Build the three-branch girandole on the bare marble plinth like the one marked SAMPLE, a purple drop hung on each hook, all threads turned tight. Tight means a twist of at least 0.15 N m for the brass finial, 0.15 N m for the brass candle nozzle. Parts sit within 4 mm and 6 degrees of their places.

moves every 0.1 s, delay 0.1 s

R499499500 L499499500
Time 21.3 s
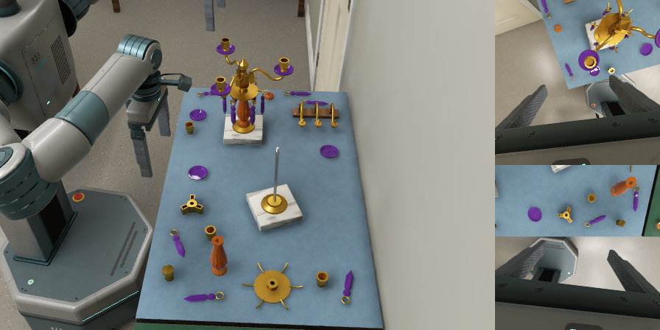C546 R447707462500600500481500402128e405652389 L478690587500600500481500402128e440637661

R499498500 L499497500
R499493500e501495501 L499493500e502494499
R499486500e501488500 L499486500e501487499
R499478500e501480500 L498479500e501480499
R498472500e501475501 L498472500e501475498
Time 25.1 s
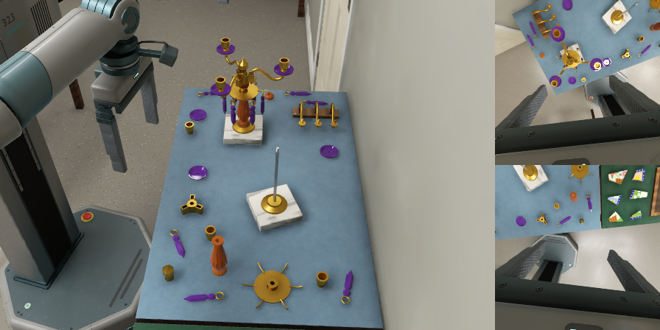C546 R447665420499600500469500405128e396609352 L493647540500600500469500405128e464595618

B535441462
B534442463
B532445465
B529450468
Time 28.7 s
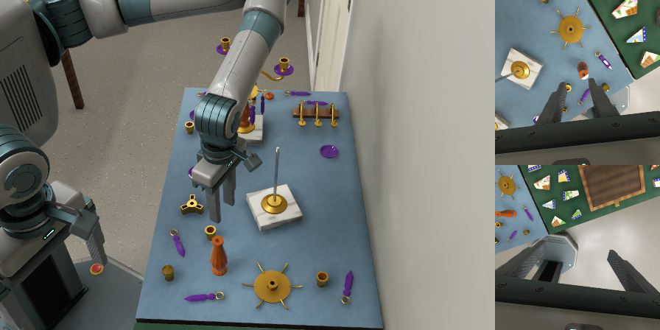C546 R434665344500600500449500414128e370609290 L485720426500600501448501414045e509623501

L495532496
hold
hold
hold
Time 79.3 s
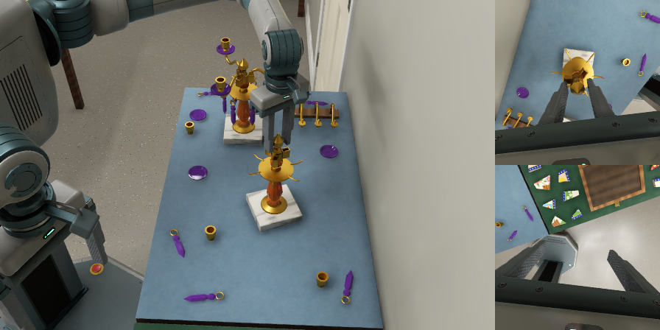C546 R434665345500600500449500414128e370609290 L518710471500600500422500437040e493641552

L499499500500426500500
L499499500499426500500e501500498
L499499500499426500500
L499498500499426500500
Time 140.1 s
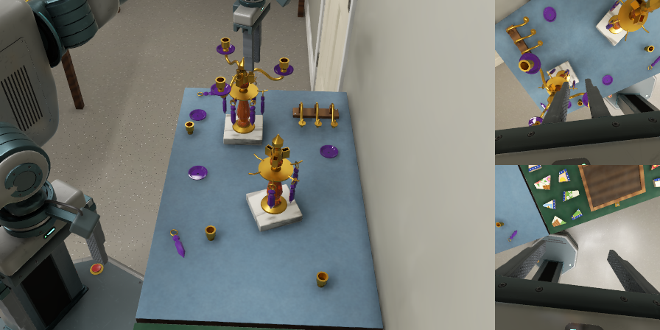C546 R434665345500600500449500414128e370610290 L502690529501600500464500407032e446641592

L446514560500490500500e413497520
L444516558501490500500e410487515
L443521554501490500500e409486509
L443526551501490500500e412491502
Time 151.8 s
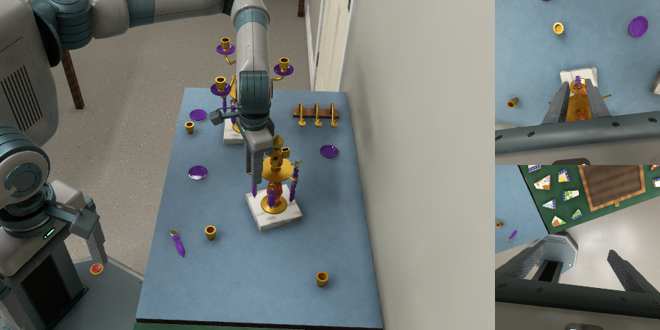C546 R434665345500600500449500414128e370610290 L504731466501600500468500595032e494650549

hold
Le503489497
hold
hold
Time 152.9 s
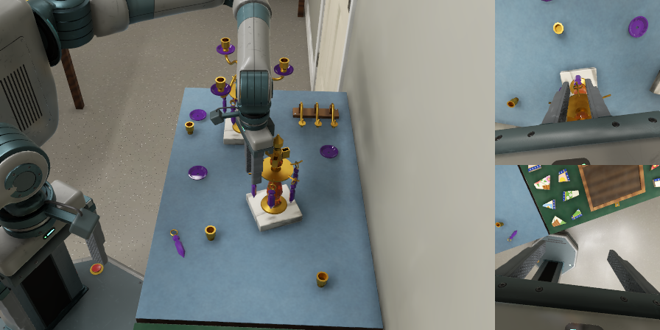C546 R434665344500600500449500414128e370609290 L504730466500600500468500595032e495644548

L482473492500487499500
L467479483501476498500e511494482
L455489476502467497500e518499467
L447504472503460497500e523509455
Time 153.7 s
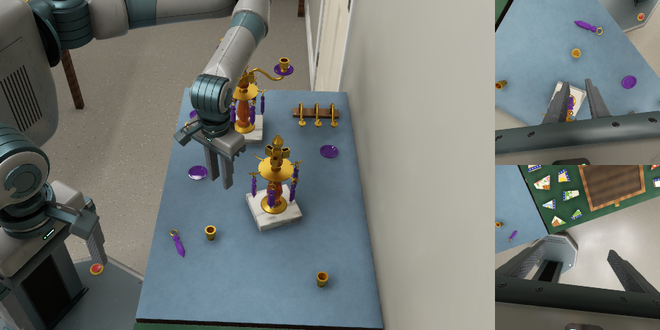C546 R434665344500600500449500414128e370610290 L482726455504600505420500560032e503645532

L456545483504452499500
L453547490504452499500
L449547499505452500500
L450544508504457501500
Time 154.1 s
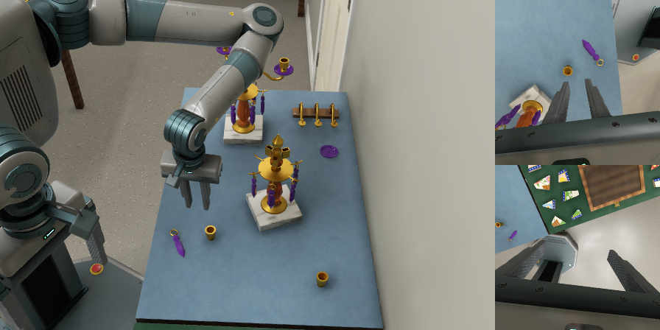C546 R434665344500600500449500414128e370610290 L468741449501599512401500511032e506660515

L454539512503464501500
L467533512502475501500
L479527508501484500500e491522502
L491518504
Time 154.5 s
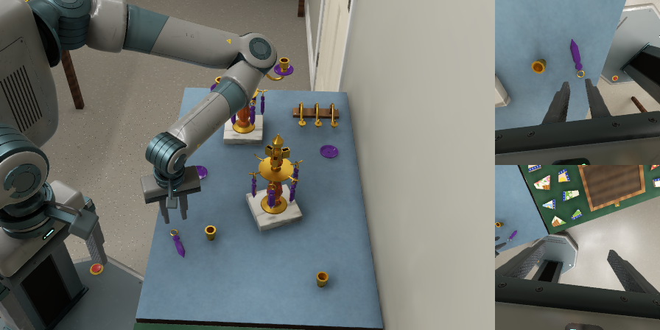C546 R434665344500600500449500414128e370610290 L453754452495599516405500468032e501676512

L496509501500497500500
hold
L499500501
hold
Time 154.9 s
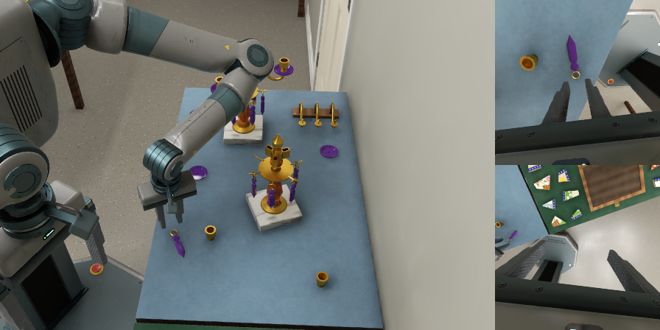C546 R434665344500600500449500414128e370610290 L451759453494599516408500461032e500679512

hold
hold
L501512499500500500497
L502523498
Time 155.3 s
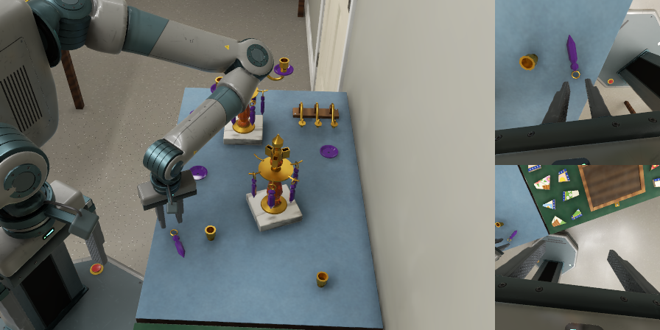C546 R434665344500600500449500414128e370610290 L451759453494599516408500461032e500678512

L502528498500501500500
L501524499
L500515500
hold
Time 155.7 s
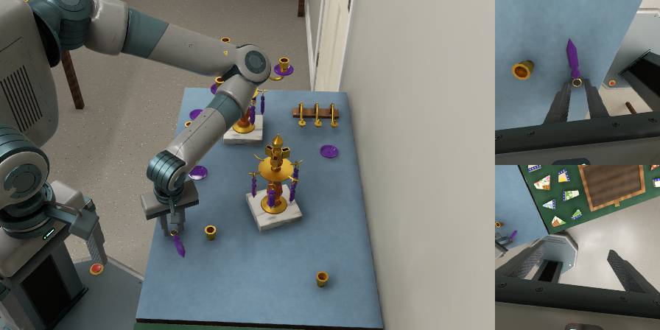C546 R434665344500600500449500414128e370610290 L451768452493598516407500462029e498682512

hold
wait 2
L499499501500500500497
L499499501500500500496
hold
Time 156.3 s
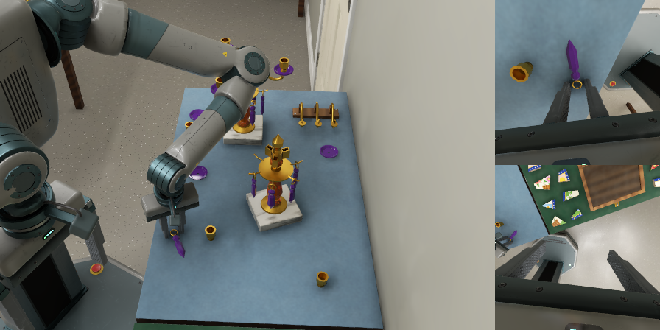C546 R434665344500600500449500414128e370610290 L451769452494598516407500462028e498683512

L499500501500500500497
hold
L499500500500500500497
L500499500
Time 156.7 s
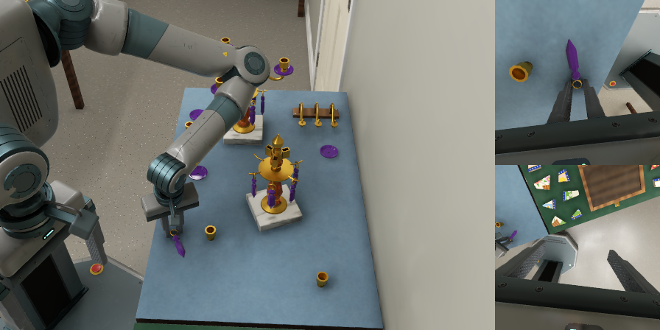C546 R434665344500600500449500414128e370610290 L451769452493598516407500462021e498683512

hold
L500493500
L499483501
L499469501500500500496
L499457501500500500509
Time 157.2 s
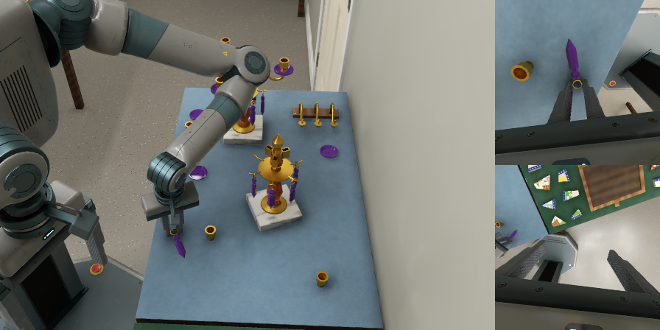C546 R434665344500600500449500414128e370610290 L451767452493598516407500462021e498682512

L501454499500502500500e512474495
L504459495500507500500
L512463488499517500500
L521462479498530500500
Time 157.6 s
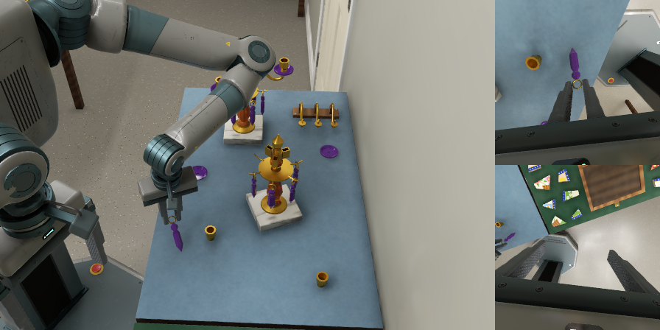C546 R434665344500600500449500414128e370610290 L452753452494599516407500464022e502675511

L530458474498541499500
L535455474497548499500
L537455481497551500500
L538456492497553501500
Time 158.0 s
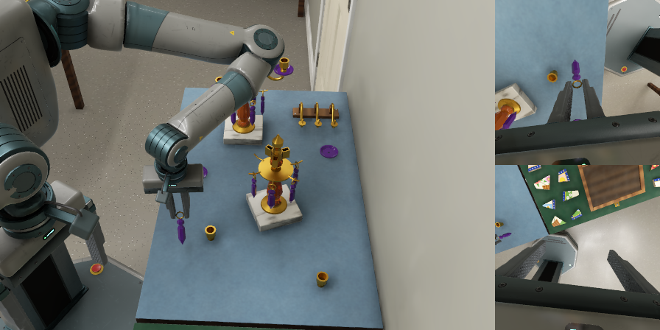C546 R434665344500600500449500414128e370610290 L460740444500599515400500504021e506663504

L536459507497553501500
L534463521497554501500
L530469532497554502500e490465561
L527475539497554502500e483469570
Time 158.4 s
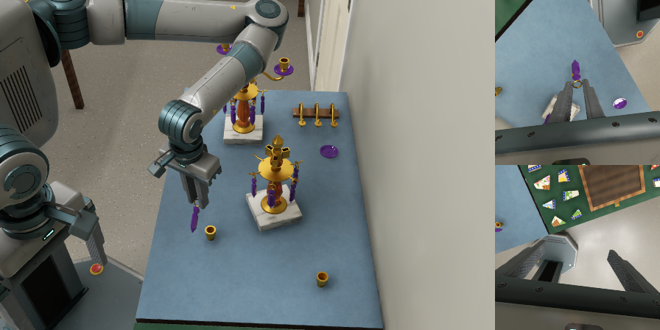C546 R434665344500600500449500414128e370610290 L473727444506599509420500560021e508649512

L524482543498553503500
L523487546499552503500
L523493546500551503500
L524498547500550502500
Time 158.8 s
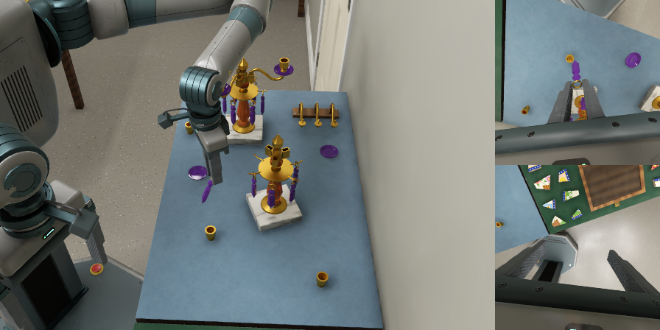C546 R434665344500600500449500414128e370610290 L482720457506600502468500595021e502640536

L526503547500550502500
L528508546501549502500
L531513545501547502500
L532517539501543502500
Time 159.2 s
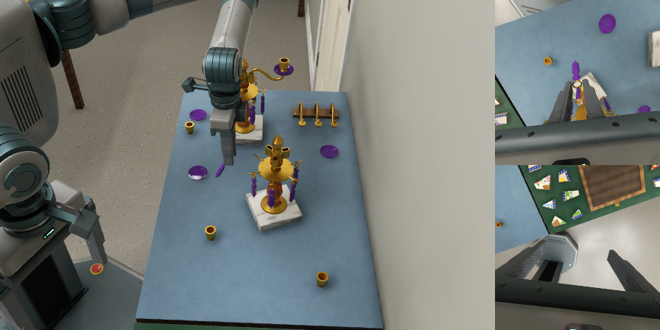C546 R434665345500600500449500414128e370610290 L490721472503600499524500597021e490639556

L532519532501537502500
L523514520501526501500
L513508510
hold
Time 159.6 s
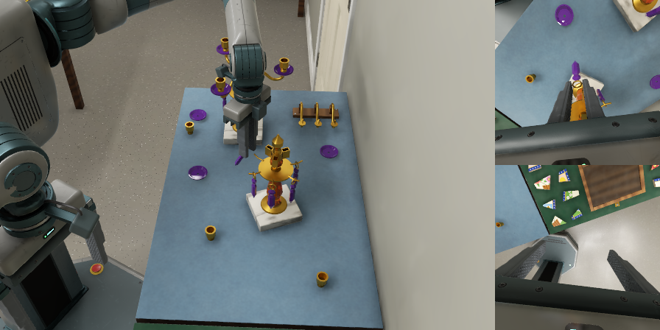C546 R434665345500600500449500414128e370610290 L501726483500600499562501578021e483640565

hold
hold
hold
hold
L501500498
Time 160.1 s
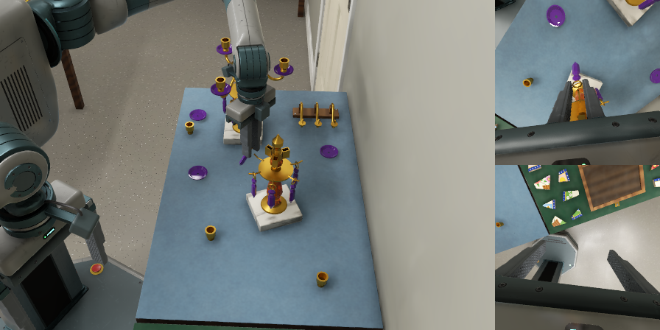C546 R434665345500600500449500414128e370610290 L502727484500600500566500575021e483640565

L504501495e507497493
L507503493
L509504491
L509505491
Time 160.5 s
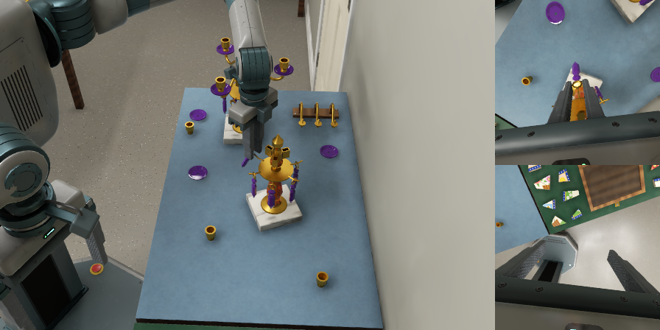C546 R434665345500600500449500414128e370610290 L504728483500600500566500575021e484639563

L509505491
L507505493
L504504495
hold
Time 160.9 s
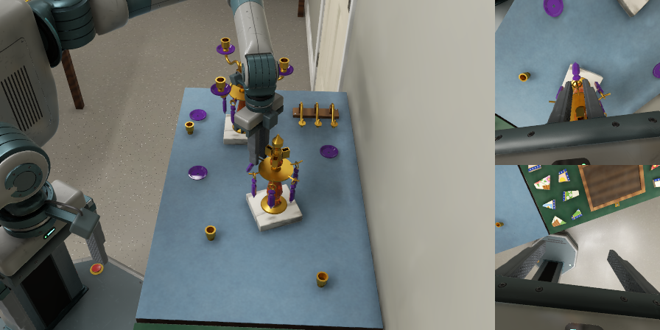C546 R434665345500600500449500414128e370610290 L507730480500600500566500575021e487640560

L500500499
hold
hold
L499499500500500500511
hold
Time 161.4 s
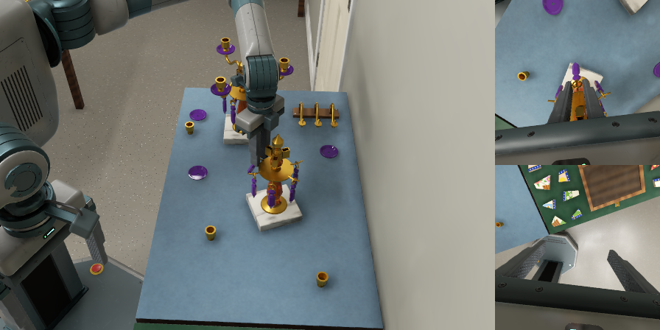C546 R434665345500600500449500414128e370610290 L508731480500600500566500575021e488640559

hold
hold
L499493500
L499484500
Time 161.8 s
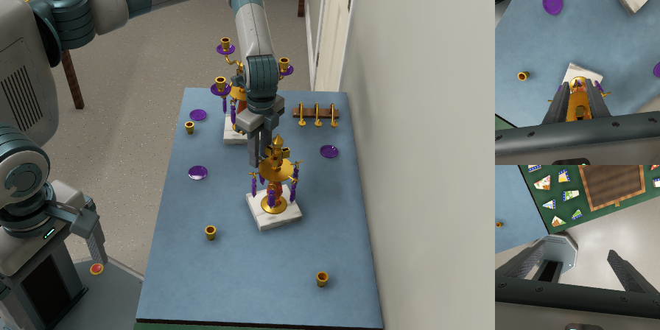C546 R434665345500600500449500414128e370610290 L508731480500600500566500575032e488640559

L500476505
L502474515500498500500
L506475532500491500500
L511478550500481500500
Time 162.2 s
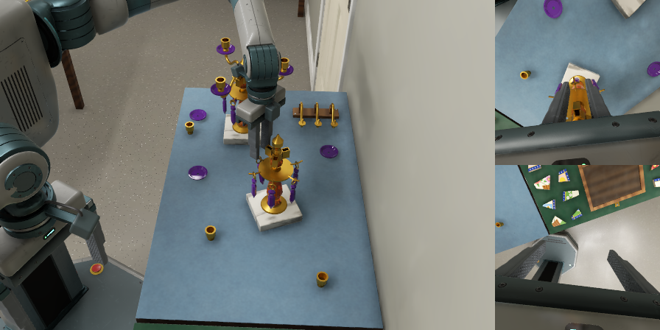C546 R434665344500600500449500414128e370610290 L508724482500600500565500576032e486639562

L519480564500471500500
L526482572500463500500
L537483571500457500500
L548484564501453500500
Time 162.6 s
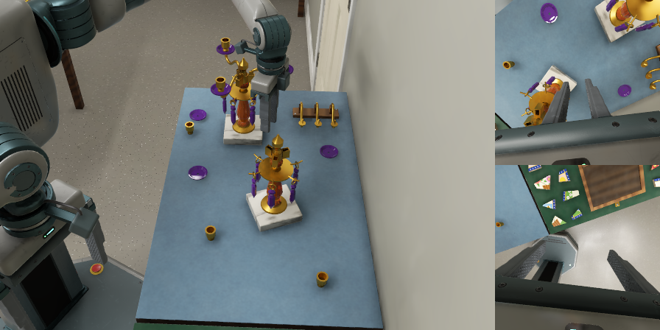C546 R434665345500600500449500414128e370610290 L515718502500600499537501593032e474638574

L558487558501451500500
L564492554501449500500
L563498556501448500500
L556505560501447500500e512499491
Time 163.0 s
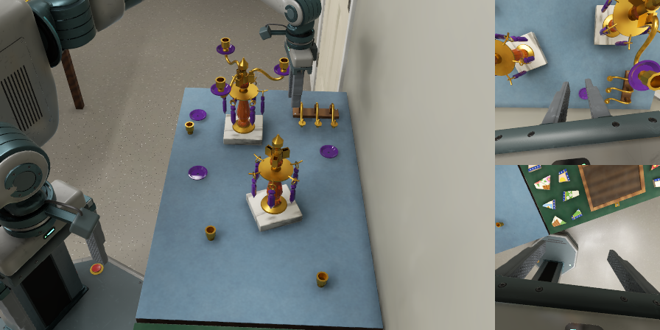C546 R434665345500600500449500414128e370610290 L534714522499600499482501598032e470637578

L543512567501447499500e506500496
L527520573501448499500e498501503
L510529575502449499500
L496538573502451499500
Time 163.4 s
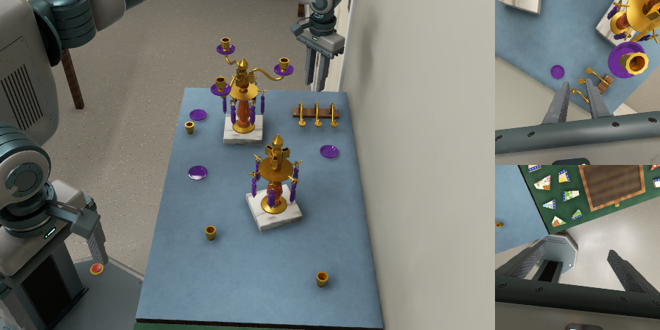C546 R434665345500600500449500414128e370610290 L548719544499600499429500571032e471637576

L488549563501453499500
L486560549501457499500
L488563534501464500500
L493558519501473500500
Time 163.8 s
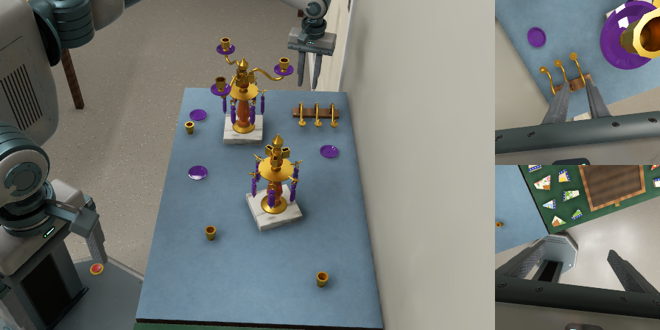C546 R434665345500600500449500414128e370610290 L546736564499600499403500525032e467639580

L496544509501483500500
L498525503
hold
hold
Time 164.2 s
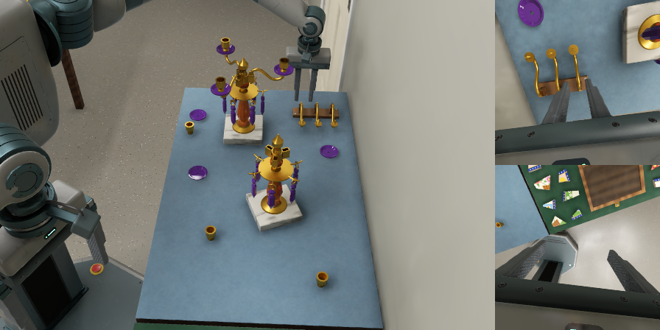C546 R434665345499600500449500414128e370610290 L545750567499600500400499506032e470642577

L498498500500500499500
hold
hold
L498512499500500500496
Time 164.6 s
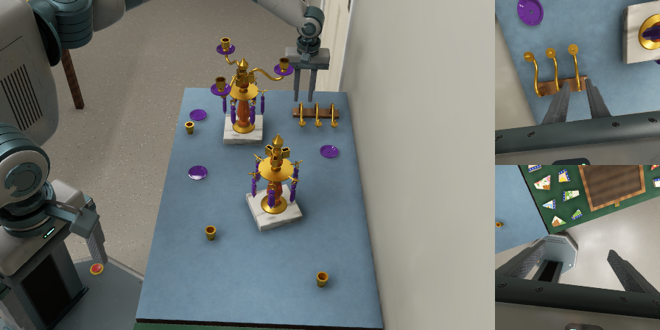C546 R434665345500600500449500414128e370610290 L545750568500600500400500506032e470642577

L498524499500499500500
L497530499e515508488
L498526499
L499515499
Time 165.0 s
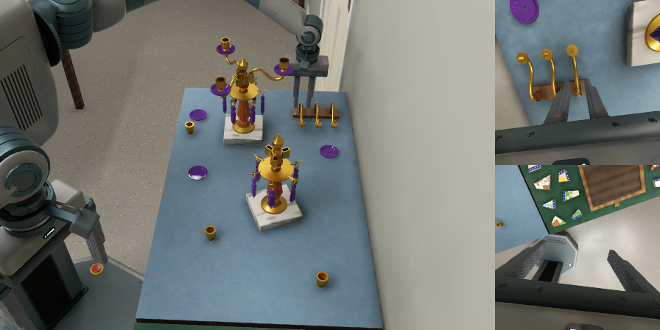C546 R434665345500600500449500414128e370610290 L544757567499600500400499505028e472644575

hold
hold
hold
hold
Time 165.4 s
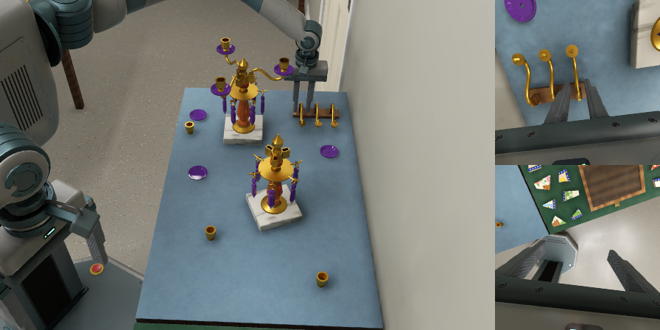C546 R434665345500600500449500414128e370610290 L544760567500600500400500505028e474645574

hold
L499499500500500500472
hold
hold
hold
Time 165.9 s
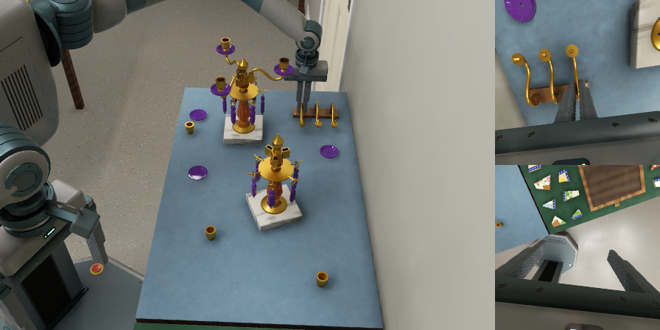C546 R434665345500600500449500414128e370610290 L544760567500600500400500505008e474645574

L499494500
L499486500
L499476499
L500468498
L505461491500501500500
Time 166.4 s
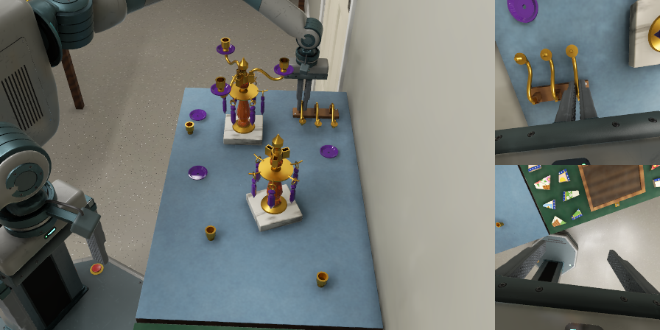C546 R434665345499600500449500414128e370610290 L544757567499600500400499505008e473644575

L514454481
L521451466499502500500
L523450453
L517452442500502500500
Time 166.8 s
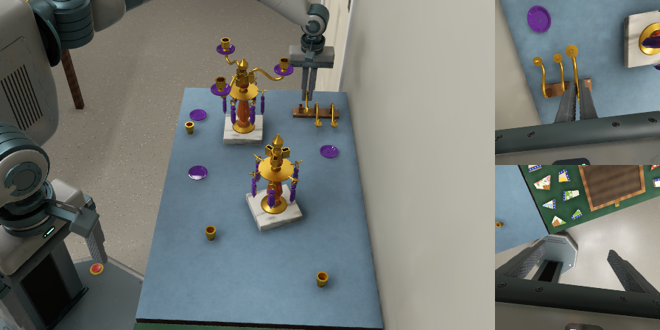C546 R434665345500600500449500414128e370610290 L548744562500600500400500506008e471641576

L506453436500503500500
L494454434
L485455433499503500500e507490495
L480457433e507490495
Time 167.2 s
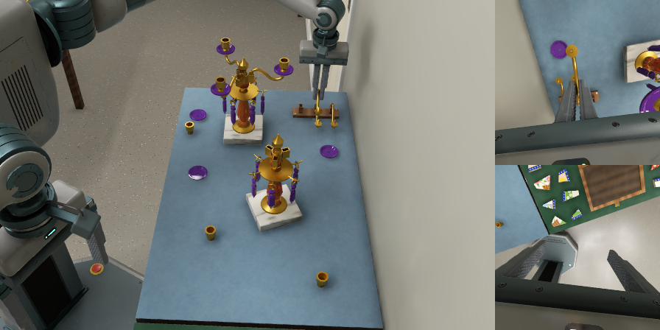C546 R434665345499600500449500414128e370610290 L552729542500600500400500508008e475639573

L477460432498503500500e509491493
L476462432e512492487
L475463431499503501500e516491484
L475464430499503501500e520490480
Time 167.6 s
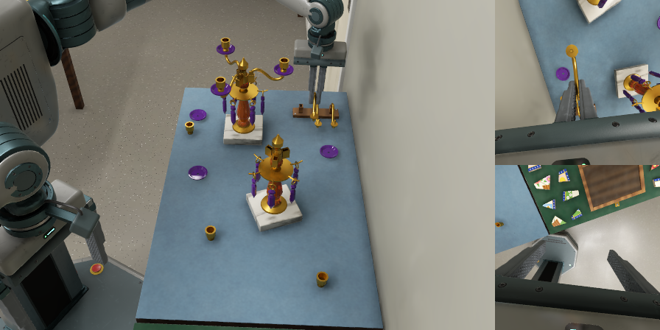C546 R434665345500600500449500414128e370610290 L545716520500600499401500511008e477636571

L476465429499503501500e524490475
L476466429499503500500e525487472
L475468429499503500500
L473469428
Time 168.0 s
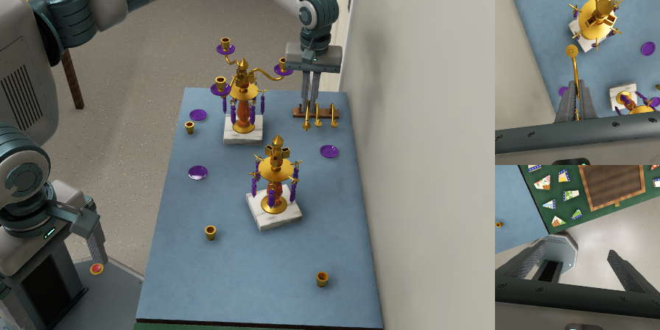C546 R434665345500600500449500414128e370610290 L537704497500600498401500514008e483633564

L471472429499502501500
L467476432499502501500
L463484438499503501500e523489464
L462495449e518490470
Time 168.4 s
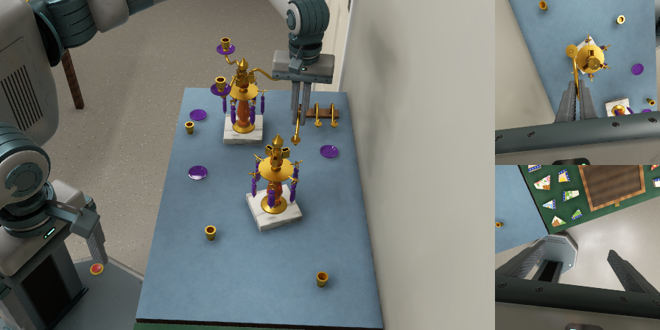C546 R434665345500600500449500414128e370610290 L529695474500600498401500517008e492628553

L465509463499502500500
L472522476
L482533488
L490531494
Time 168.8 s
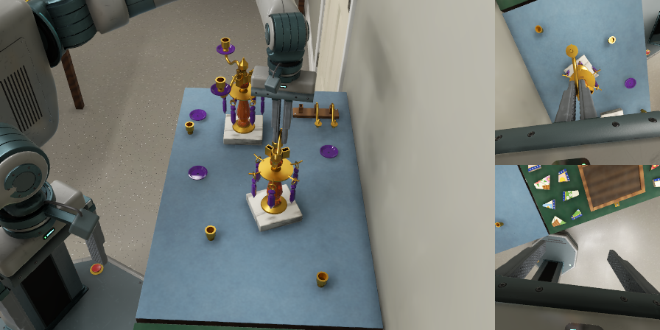C546 R434665344500600500449500414128e370610290 L517697460500600498402500519008e497627544

L496520498
hold
hold
L498499501
